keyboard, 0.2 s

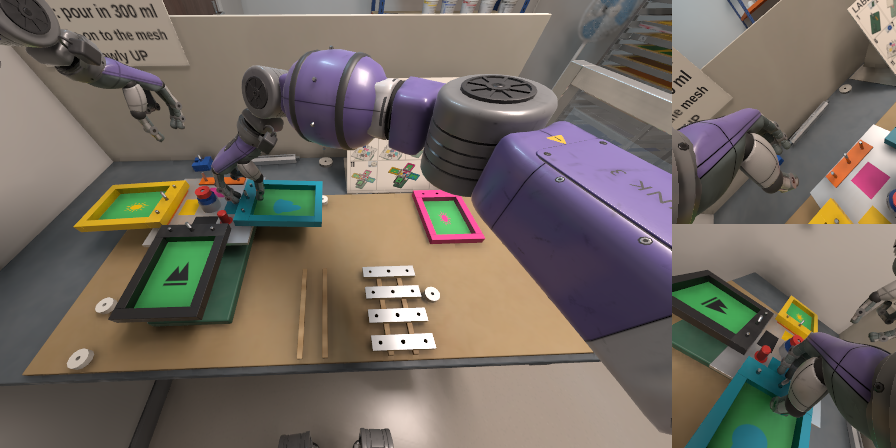R -194 333 363, 4 100 0, -100 4 0, 35, tips 15 21 124, 24 72 125, 7 72 125, -10 42 62. L -363 235 467, 0 100 0, -22 0 -98, 38, tips 15 -20 125, 24 -74 125, 6 -74 126, -10 -41 66. Base. Head -3 50. Camera 464, 0 76 65, 100 0 0

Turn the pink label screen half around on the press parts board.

R> d10 r28 w2 e2 z4 thumb 0 -2 0 index 0 2 0 middle -1 2 0 ring 0 0 1
